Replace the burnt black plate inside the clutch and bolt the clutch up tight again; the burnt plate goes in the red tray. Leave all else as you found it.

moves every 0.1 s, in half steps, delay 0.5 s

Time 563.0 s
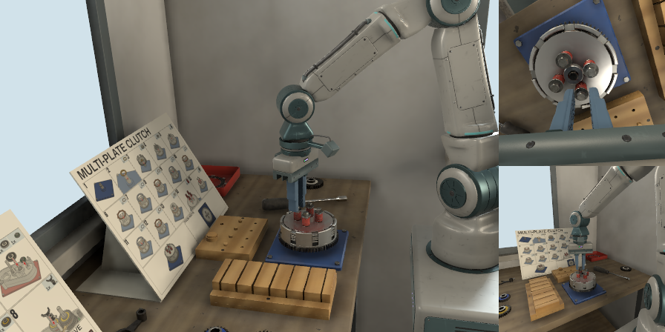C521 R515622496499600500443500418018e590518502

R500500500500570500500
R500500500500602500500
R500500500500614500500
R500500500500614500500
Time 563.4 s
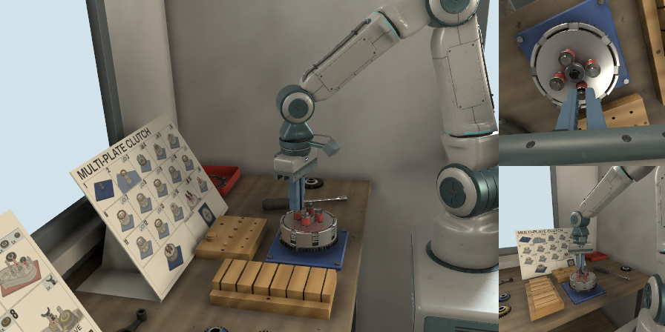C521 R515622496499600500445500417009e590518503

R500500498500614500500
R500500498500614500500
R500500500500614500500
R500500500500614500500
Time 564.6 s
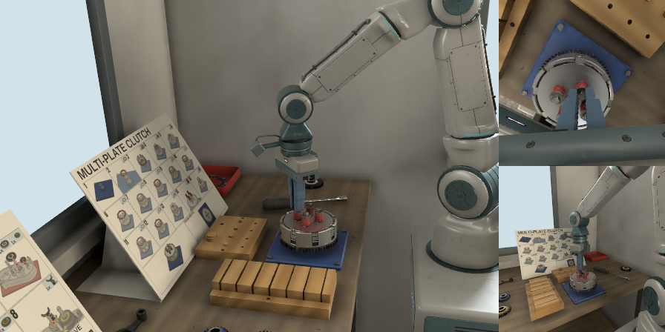C521 R515622496500600501471499596009e590517497

R500500500500614500500
R500500500500614500500
R500500500500616500500
R500500500500616500500
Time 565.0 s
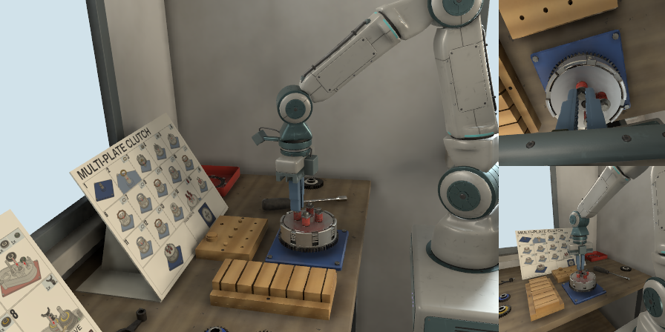C521 R515622496500600500553500585009e590517496

R500500500500614500500
R500500500500614498500
R500500500500614498500
R500500500500588500500
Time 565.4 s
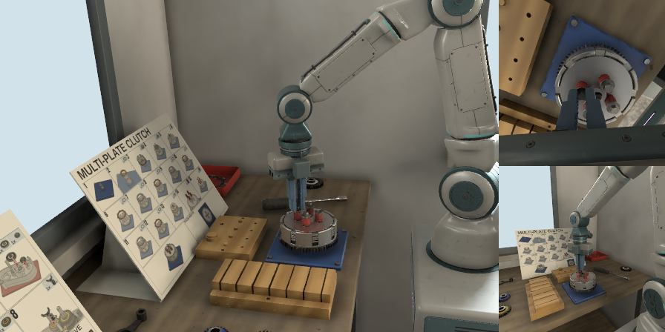C521 R515622496500600500599500516009e589517495

R502500500500544500500
hold
hold
R500500500500500500510
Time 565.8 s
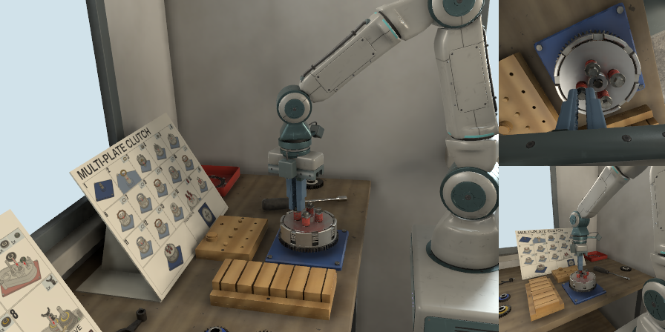C521 R515622496500600499577499436009e589517494

R500500500500500500509
hold
hold
hold
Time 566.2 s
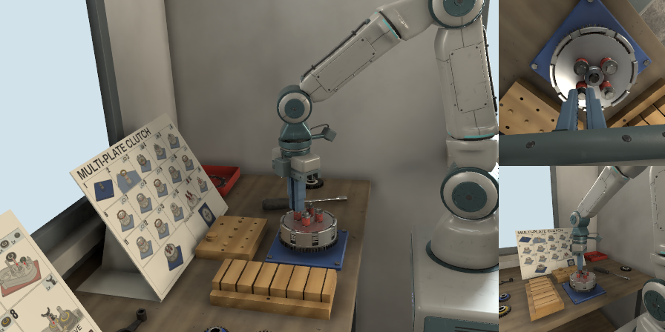C521 R515622496500600499554499416009e589517494

hold
R500482504500482500500
R498468510500460500534
R494474530500432500500
R488494552500410500500e490504524
R484508568500398500500
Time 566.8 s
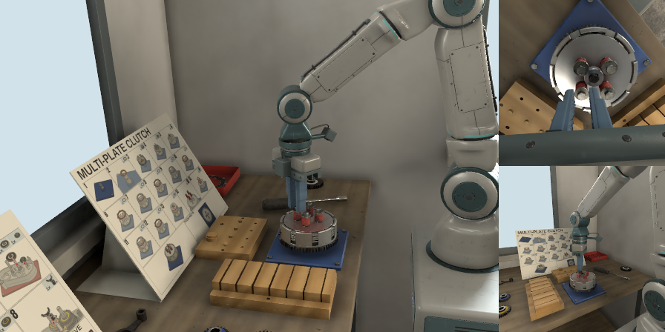C521 R515622496500600499554499416018e589517494

R484514576500392500500
R482516576500392500500
R482518578500392500500
R482518578500392500500
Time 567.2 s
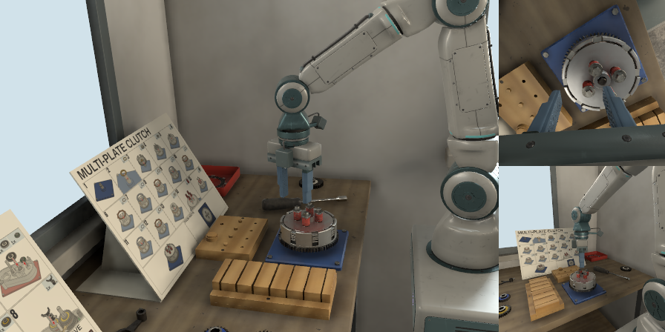C521 R514617501500600499581500442052e591517493

R482516578500392500500e478518560
R482516576500392500500e482522564
R484516576500392500500
R484518574500394500500
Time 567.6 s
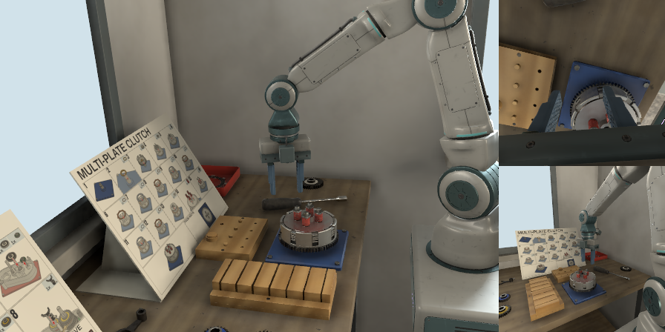C521 R510620517500600500599500517052e586519502

R484518568500400502500
R488522548500420502500
R494522522500442500500
R498514506500468500500
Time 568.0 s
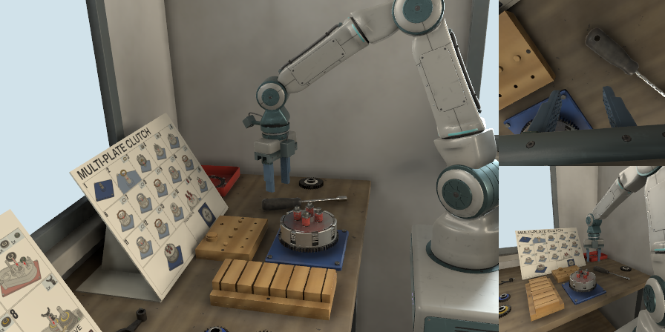C521 R506624533501600500556500583052e581523514

R500506502
hold
R500500500
R500502500
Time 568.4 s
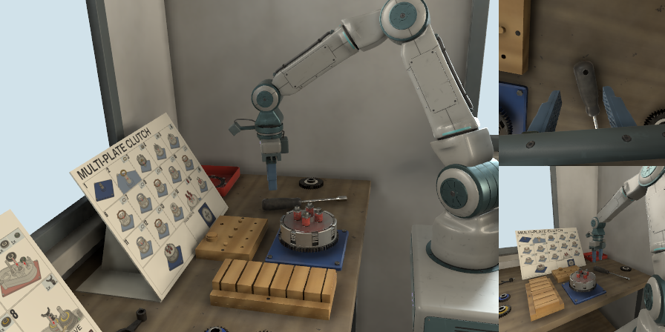C521 R503628546500600500493500600052e578528526

R498518502500504500500
R496538504
R498556504500504500500e482520526
R500564502
R500554500
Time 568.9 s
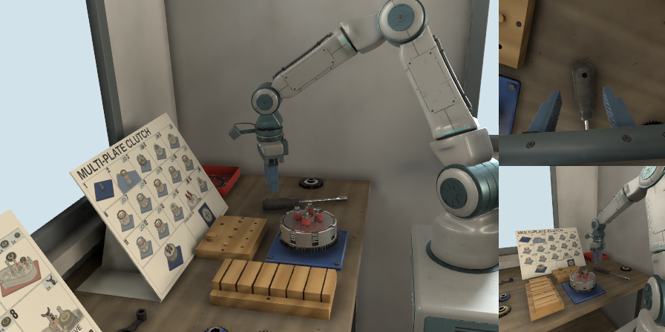C521 R502630546500600500484500599052e578529529

R500536500
R502518498
hold
R500500500
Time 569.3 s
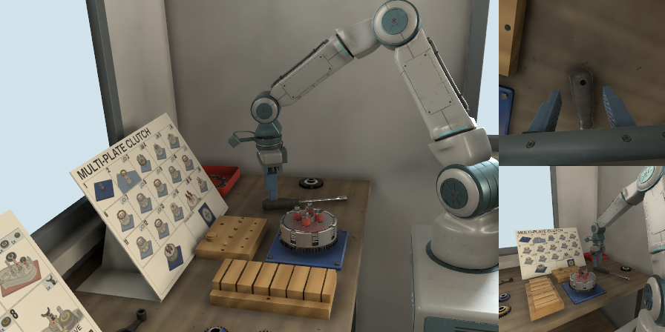C521 R502637547500600500487500599052e575532532

R500500502500500500460
R500500502500500500460
R500500500500500500460
hold
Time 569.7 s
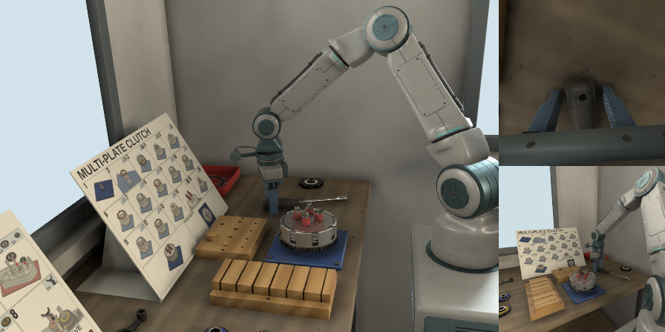C521 R502646547500600500487500599052e572535535

hold
hold
R502486500500500500508
R504472500
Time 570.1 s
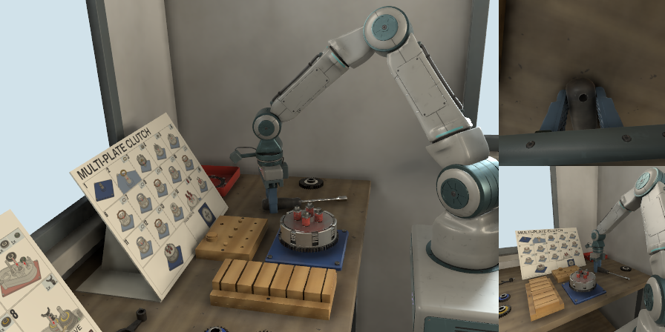C521 R502646547500600500487500599033e572535535

R508458502
R510452500500500498508
R514446502
R518442502502500494500
R524440504502498486500
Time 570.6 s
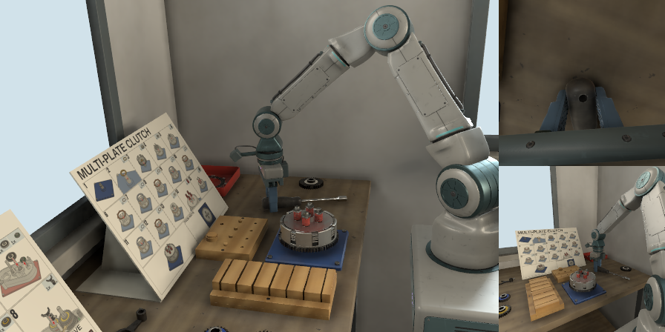C521 R502644547500600500487500599033e572535534

R530438504502498480500
R538440506502500478500
R542440506504502476500
R546444506502500476500e510492488
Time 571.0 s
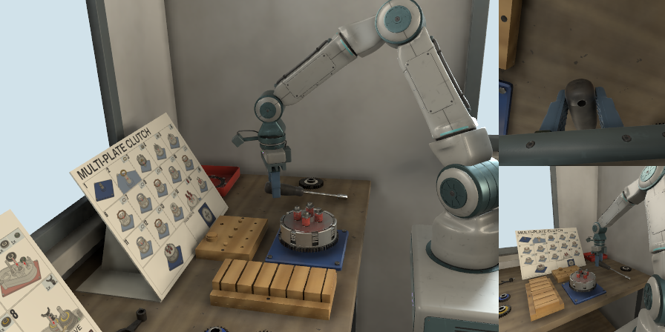C521 R505633547501600500487500599033e577530530

R550448506502500476500
R552454508502500478508
R550460506502500480500
R548466506502500480500
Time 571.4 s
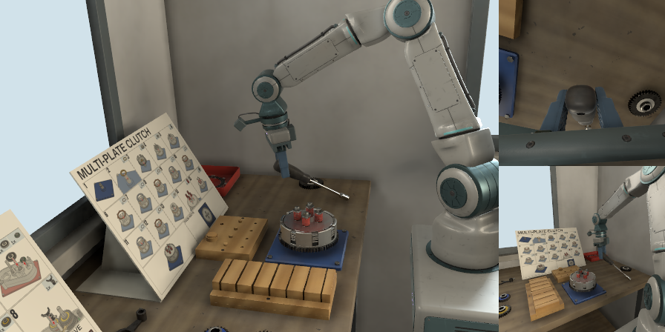C521 R512620548515599502487500599033e580527525

R544472506502500482500
R538478504502500486500
R532484504502500488500
R518490502
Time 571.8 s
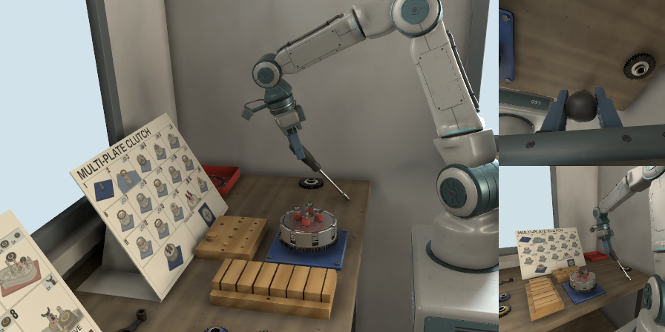C521 R523609550531595504487500599032e582525521

hold
hold
hold
R500500500500500500490
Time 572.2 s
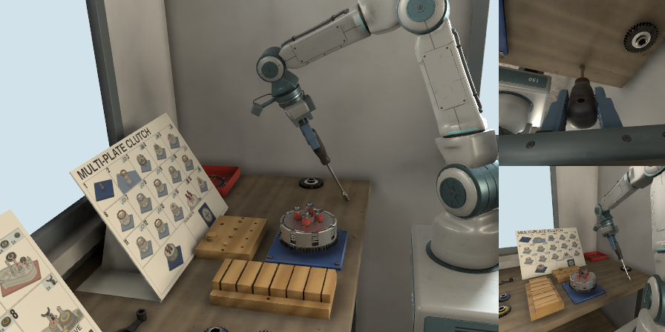C521 R532604551542591506487500599032e585523518

hold
hold
R500496500
R502476500
R500454496500500502500
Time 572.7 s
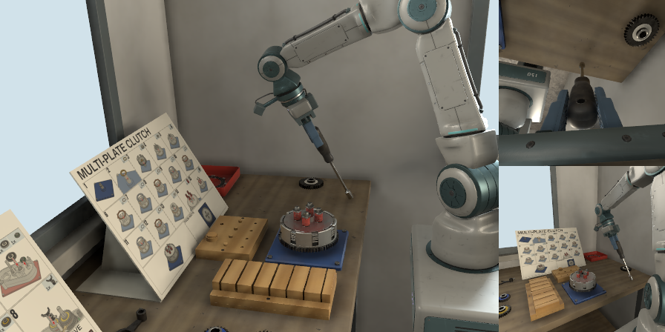C521 R533603551544590506487500599032e585522518

R494442478500500508500
R482438456496494514500
R468442432484464516500
R458446416472430516500
R452448408470414516500
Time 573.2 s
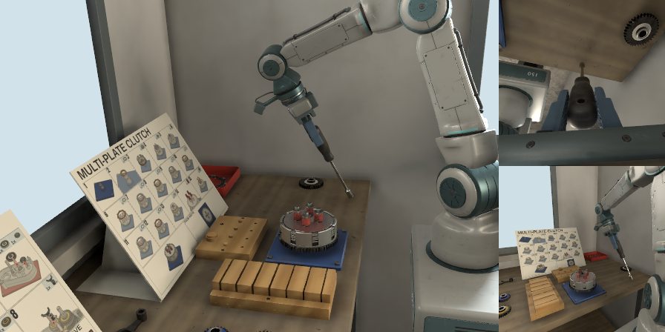C521 R533601551543590506487500599031e586522517

R452448406472410518500
R452450406476408518500
R452452406480408518500
R454454410482408518500
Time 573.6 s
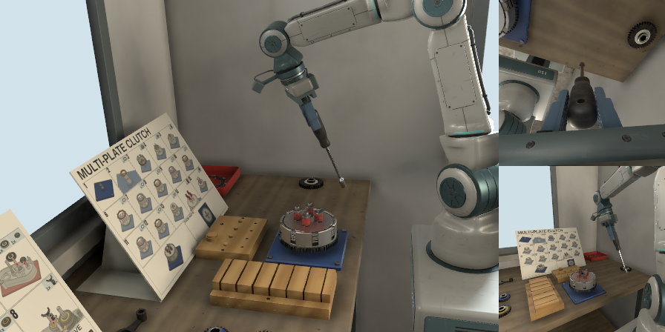C521 R530589542534594505475504597031e590519508

R458458414486408518500
R464468426490406516500
R474480444492406512500
R486500468494406508500
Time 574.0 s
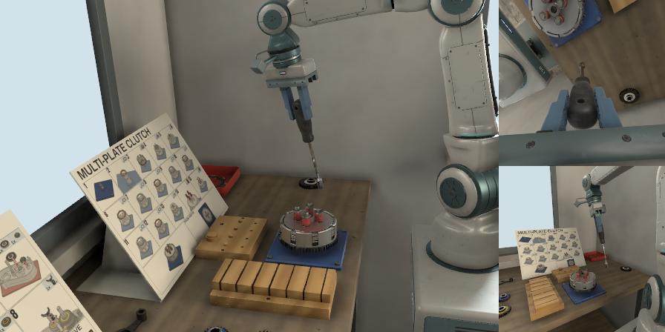C521 R519576519518598504415513551031e594517497

R498516486496414506500
R502514496498446504500
R502506500500480502500
R500500502
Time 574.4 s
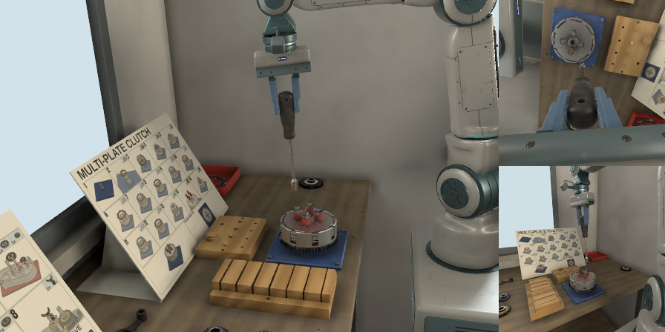C521 R511569503505600502400505492031e595516493

hold
R502500500
R516502492
R530502484
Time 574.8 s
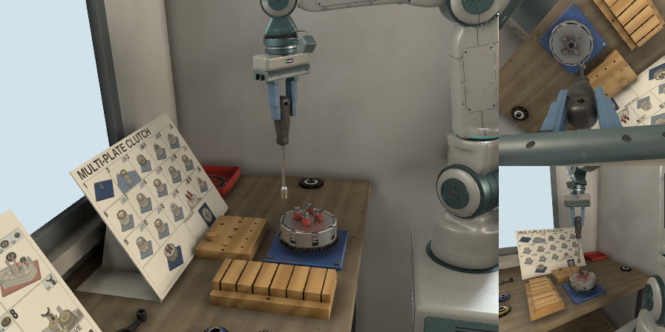C521 R510570498500600500421500438031e597516490

R534502482e526500444
R526502484
R514502492
hold
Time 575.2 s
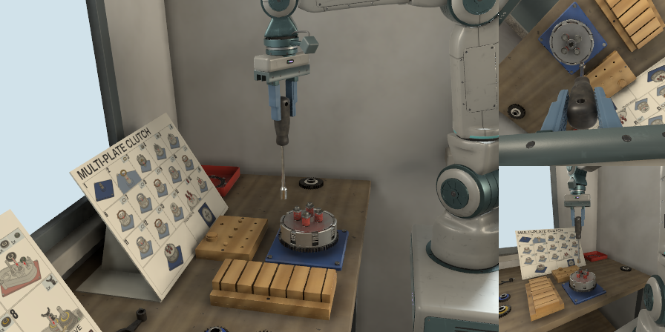C521 R511571498500600500422500437031e598516488

hold
hold
hold
hold
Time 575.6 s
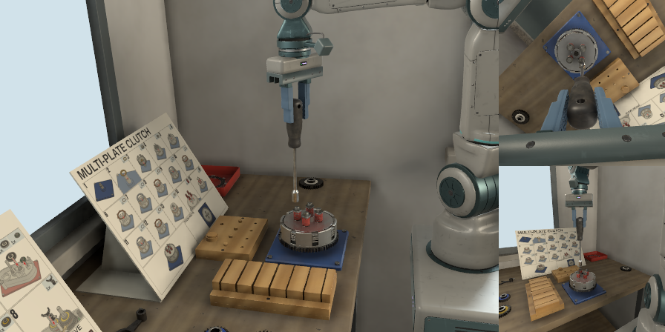C521 R516572495500600500422500437031e602516480

hold
R500502500
R500506500
R500508500
R500508500
R502508500
R502508500
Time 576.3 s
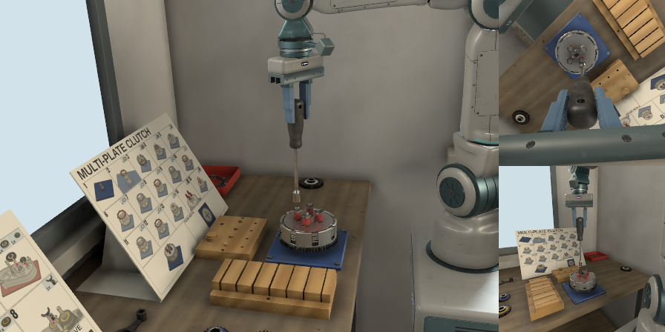C521 R516572495500600500422500437031e603516479

R500508500
R500508500
R500500500
hold
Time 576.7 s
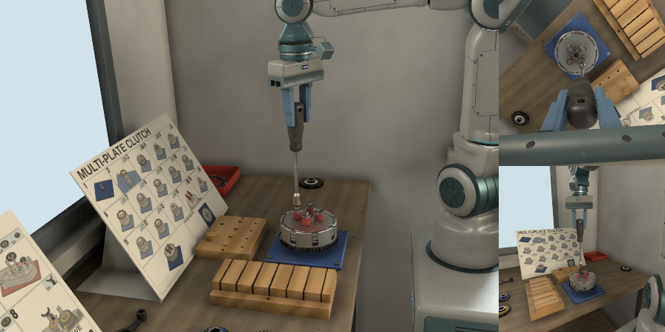C521 R516574495500600500422500437031e603516479

hold
hold
hold
hold
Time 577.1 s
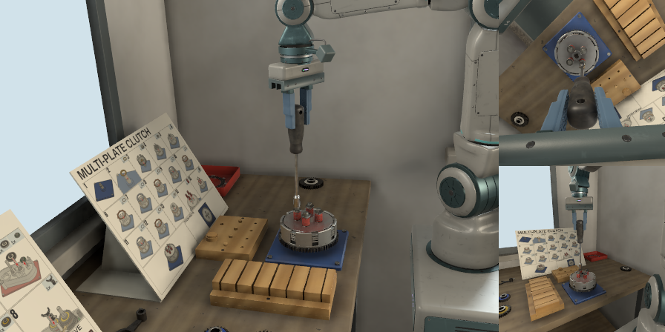C521 R517575495499600500422500437031e603516479

R500500502500498500500
R500498502500482500500
R502496502500460500500
R502496502500446500500
R502498502500446500500
R502498502500464500500
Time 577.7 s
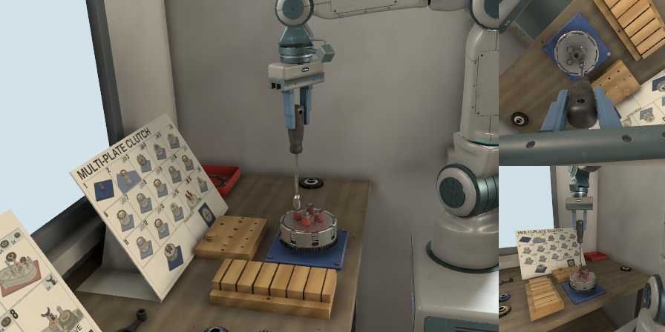C521 R516574495500600500422500437031e603516479

R502500500500486500500
R500502500
R500506500
R500508500
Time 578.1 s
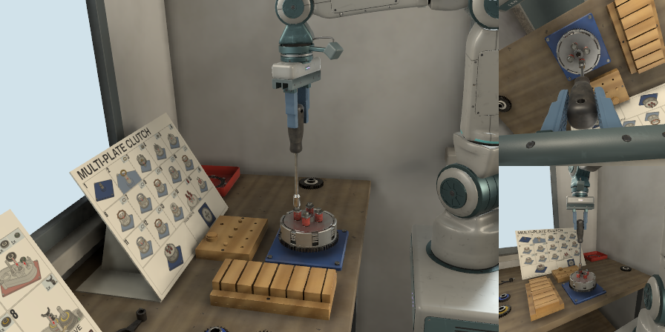C521 R517574495500600500445500417031e603516480

R500508500
R498506500500526500500
R496502500500556500500
R498498500500550502500
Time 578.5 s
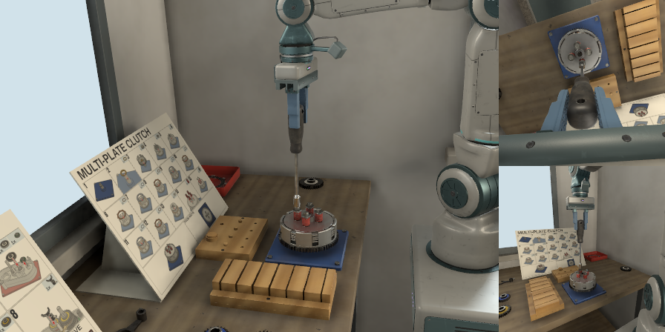C521 R517574495500600500454500411031e603516480

R500498500502522502500
hold
hold
R498498502
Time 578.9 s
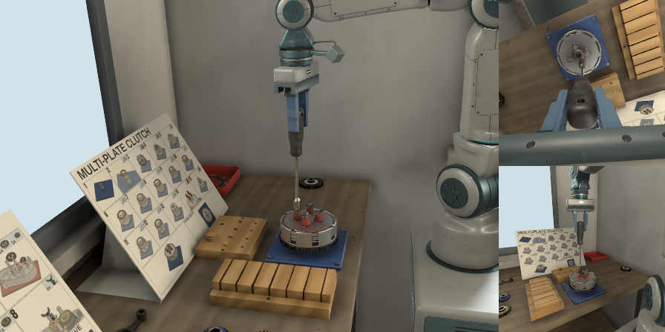C521 R517576495500600499437500422031e603516481

hold
R500500502502498500500
R500500502502492502500
R500500502502488502500
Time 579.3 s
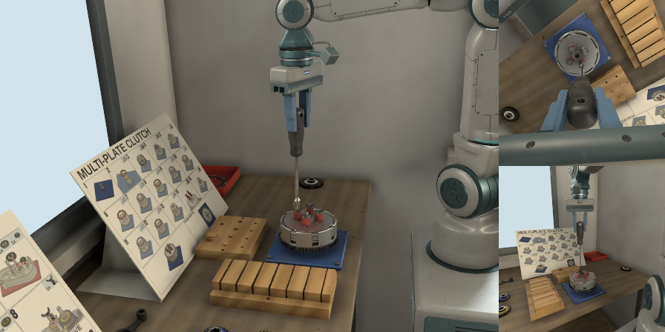C521 R517576495500600500430500428031e603516480

hold
R500500502500498500512
hold
R500500500
